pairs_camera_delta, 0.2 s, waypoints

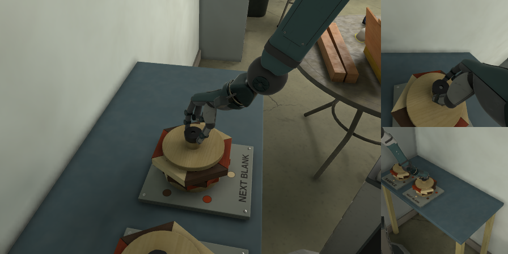R 10 13 706, -30 84 46, -54 -55 64, 25, tips 17 20 124, 16 74 125, 6 45 63. Base. Camera 631, -1 -75 -66

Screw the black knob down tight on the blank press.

position x=-1 y=-1 z=-1 rotation rx=+3.3 ry=-1.8 rz=-7.9 grip=+3 thumb thumb_x=-1 thumb_y=-3 thumb_z=+0 index index_x=+0 index_y=+3 index_z=+0 middle middle_x=+0 middle_y=+0 middle_z=+0 | base forward=+0 left=+0 turn_left=+0.0
